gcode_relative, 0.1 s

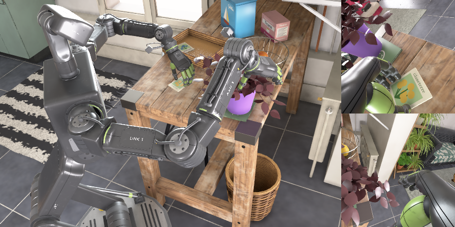R 593 -210 290, 0 27 -96, 100 6 2, 96, tips 15 -12 123, 21 106 124, 4 106 125, -13 107 122, -28 104 102. L 450 202 67, 1 2 -100, -40 92 1, 52, tips 15 -14 124, 20 -80 125, 4 -83 125, -12 -76 122, -27 -79 110. Camera 139 -993 949, 15 74 -66, 95 -28 -10

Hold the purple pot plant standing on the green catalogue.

T1 G91 G1 X3.1 Y-6.3 Z-9.4 A3.8 B-0.2 C0.7 S96.0
T2 G91 G1 X8.0 Y11.7 Z3.6 A0.0 B0.2 C3.8 S37.9
